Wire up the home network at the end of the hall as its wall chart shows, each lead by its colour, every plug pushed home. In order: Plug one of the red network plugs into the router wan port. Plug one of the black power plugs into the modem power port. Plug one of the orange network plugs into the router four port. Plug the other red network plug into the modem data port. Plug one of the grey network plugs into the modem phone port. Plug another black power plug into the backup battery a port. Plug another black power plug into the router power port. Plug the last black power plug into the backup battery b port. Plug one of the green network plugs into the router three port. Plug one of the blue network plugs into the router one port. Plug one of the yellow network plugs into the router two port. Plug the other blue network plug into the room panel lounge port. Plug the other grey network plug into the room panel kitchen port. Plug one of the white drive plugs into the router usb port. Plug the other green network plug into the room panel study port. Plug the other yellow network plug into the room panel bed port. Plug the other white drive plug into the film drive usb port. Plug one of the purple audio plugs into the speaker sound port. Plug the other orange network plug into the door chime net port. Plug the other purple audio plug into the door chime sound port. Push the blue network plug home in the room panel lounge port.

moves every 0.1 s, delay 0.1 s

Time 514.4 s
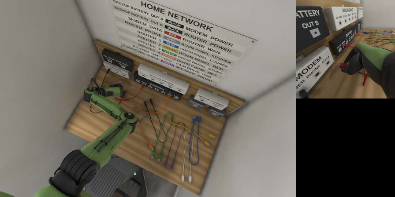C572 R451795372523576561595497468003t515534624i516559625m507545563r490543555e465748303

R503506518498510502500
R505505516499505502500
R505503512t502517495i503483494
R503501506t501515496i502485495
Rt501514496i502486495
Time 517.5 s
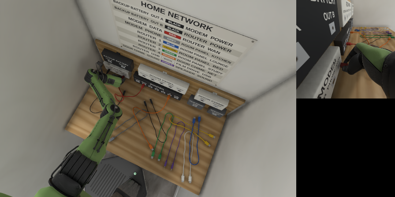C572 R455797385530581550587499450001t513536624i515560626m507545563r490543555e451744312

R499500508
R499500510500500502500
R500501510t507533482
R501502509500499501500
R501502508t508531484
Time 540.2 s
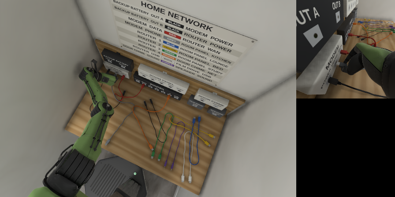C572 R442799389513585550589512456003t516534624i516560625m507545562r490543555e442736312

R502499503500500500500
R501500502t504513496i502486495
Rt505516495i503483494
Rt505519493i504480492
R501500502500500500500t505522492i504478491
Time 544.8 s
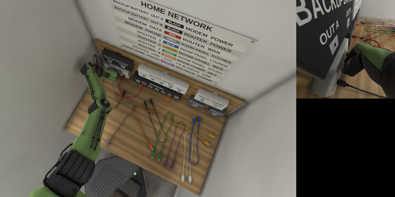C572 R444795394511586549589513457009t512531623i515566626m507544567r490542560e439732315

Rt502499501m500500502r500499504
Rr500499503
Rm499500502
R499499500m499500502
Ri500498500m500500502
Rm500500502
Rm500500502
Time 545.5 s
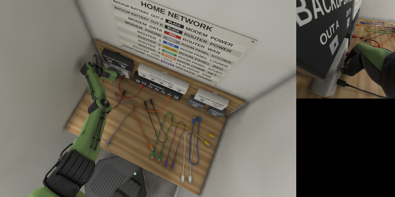C572 R444795394511586549589513457011t514529624i515566626m506544571r490540565e439732315

hold
hold
R494505486503501498500
R491509473506502497500i501497499
R493508476
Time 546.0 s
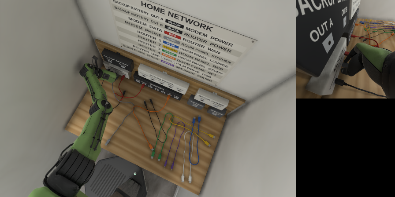C572 R442797389514584552589513456010t514529624i515565626m506544572r490540565e443736311

hold
Rt500499500i499501500m500500501
R499501501500500500500t501504500i500498500m500500502r500500501
hold
Rt501505500i500497500r500500501
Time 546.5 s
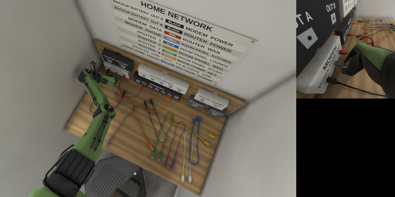C572 R441798387514583554589513456007t514531624i516563625m506543574r490540565e444738310

Rt500504500i500497500
Rt500504500i500497500
Rt500504500i500496500
Rt500504500
Rt500504500i500501500
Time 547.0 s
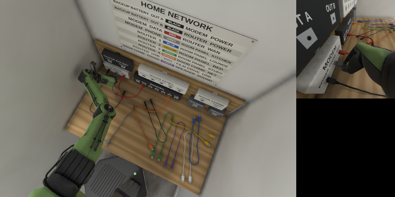C572 R441798387514583554589513456000t515537624i516559625m506544574r490540566e444738310

Rt501504499i501496499
Rt502511496i502488496m500500497r500500497
Rt502511495i502487495
Rt502512496i502487496m500500497r500500497
Rm500500497r500500497
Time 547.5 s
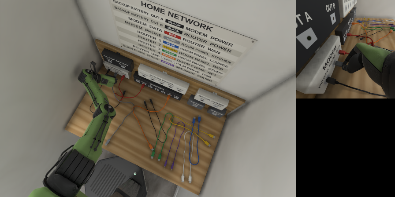C572 R441798387514583554589513456000t515540624i516557625m506544571r490540563e444738310

Rm500500497
Rt501514495i502486495m500500497r500500497
Rt502515494i503485494m500500497r500500497
R500499502t502517493i503484493m500500497
R500499503t502519492i503481492m500500497r500501498
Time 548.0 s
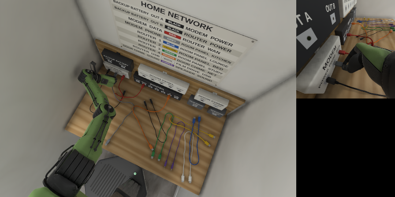C572 R441798386514583553589513456000t515540624i517556625m507544567r490541558e444738310

R500499505500500501500t503523490i504478490m500500497
R501500505t504526488i505474488r500501499
Rt505529485i506471485m500501498r500501499
Rt506532483i507468482
Rt506536480i508465479r499501499
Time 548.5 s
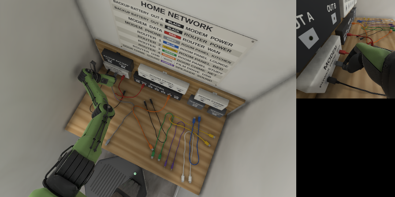C572 R441798387514584553589513456000t514541624i516556625m507545563r490542556e443737310

hold
R501499504
R501499506
R502498507
R502498509
R503499510500499501500
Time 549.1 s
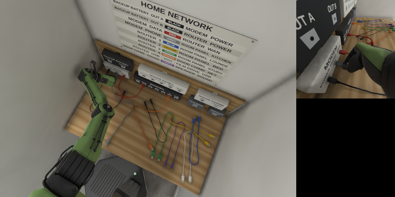C572 R441797387514584553588513455000t514542624i516556625m507545563r489543556e443737311

hold
hold
hold
Rt506531483i507467482r500500501
R501500505500500500500t504517492i504480491m500500503r501499504
Rt502494500i500501499m500497507r501497507
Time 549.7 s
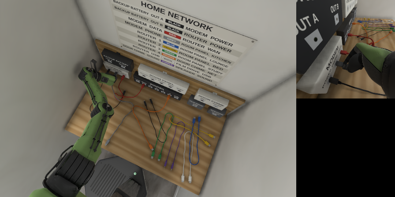C572 R441797388513584552589513456000t514542624i516556625m507545563r489543556e442736312

Rt501487501i499509500m500499506r500499506
R501500504t501485501i499509500r500499506
Rt501488501i499509501m500500502
Rt500496500m500500502
R501500500t500501500i500503500m500500502
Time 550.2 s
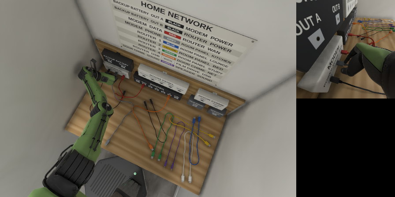C572 R441797389513584552588514455012t515527624i515566625m507544570r490540565e442736312

R499495496500500499500i500499500m499500502
R498490491500500497500i500497500m499500502
R497486486501501496500m500500502
R496484481501501496500
R496480475502499495500
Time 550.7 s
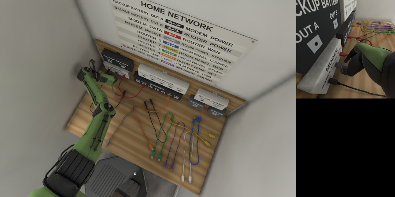C572 R441794386516583553589511455012t515528624i515566626m506543573r490540566e445737310

R498478470504496494500
R505484469504492494500
R512493472503488494500
R510499483502491496500
R504500494
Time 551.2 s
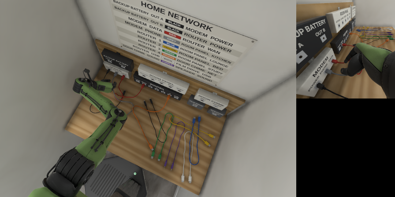C572 R443785371518578560595504468011t515528624i515565626m507543574r490540566e463740302

hold
hold
B500500499
B500500493
B500500486
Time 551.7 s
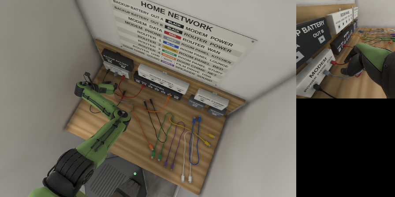C572 R443785371517578560595503468011t515528624i515565626m507543574r490540566e464740302

B500500484
hold
hold
hold
R503506492498500499500i500498500 B500500500
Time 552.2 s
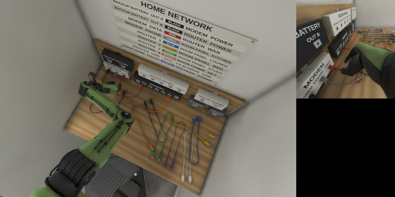C572 R449785370519578560594503465011t515528624i515565626m507543574r490540566e467740301

R509513483497499497500t501508498i501491498m500500499r500500499
R517522478496495497500t500502500i500498500m500500501r500500501
R521528480496493497500t500507498i501492498m500500499r500500499
R516530488496495500500t499498501i499503501m500500501r500500501
R508530497496497502500
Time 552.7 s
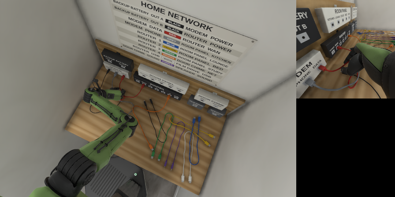C572 R456795362519580556596497471002t515534623i516558624m507543574r490540566e474741294

R502524503497499502500i499505501
R500518504498500502500
R500510502
R500503500499500500500
hold
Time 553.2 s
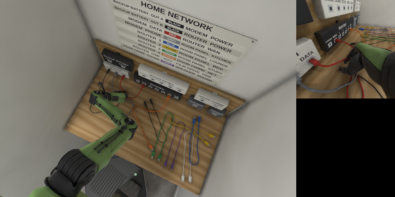C572 R457805362516583553596499473007t515531624i515563625m507544575r490540567e472743293

R499500500500500500500
R499499500t501505500i501496500
R499494498501500499500i501495500
R499487496501500498500t500505500i500495500
R498481495501500497500t501509497i501491497m500500499r500500499
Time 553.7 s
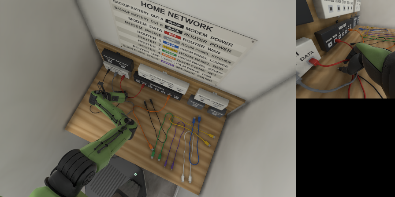C572 R457803362516583553596499473001t515535624i516559626m507543575r490540567e472743293

R496477494501498497500t500501500i500498500
R492475493497493496500t501509497i502491497m500500498r500500498
R488476494493487495500t501517493i503483492m500500497r500500497
R486481496490485495500t502520491i504480490m500500497r500500497
R487487497491486496500t501514494i502487494m500500497r500500497
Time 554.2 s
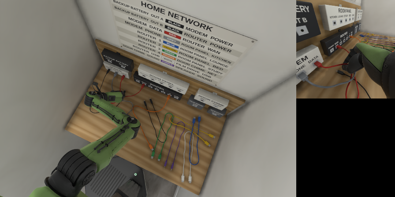C572 R453792359515585551599491486000t516542622i518550623m507544572r490540564e476740294

R492493497494491498500t501512495i501489495m500500497r500500497
Rt501510496i500490496m500500497r500500497
R498497496t501507498i499492497m500500497r500500497
Rt501505499i501494498m500500497r500501497
Rt501502500i501497499m500500497
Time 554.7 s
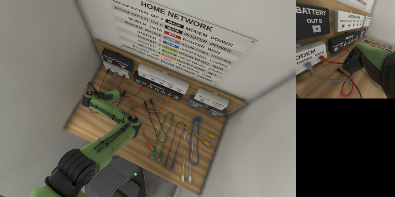C572 R450790359512588546599487498000t515542623i517552624m507544567r490540559e477739295

R500495498t500501500i500498500m500501498r500501499e500496499
R500489497t500499500i500499500m500501500r500501501e500490499
R500485497t500499500i500499500m500500502r500500502e500487500
R499488498m500499503r500500503e500489500
Ri500499499m500499504r500499503
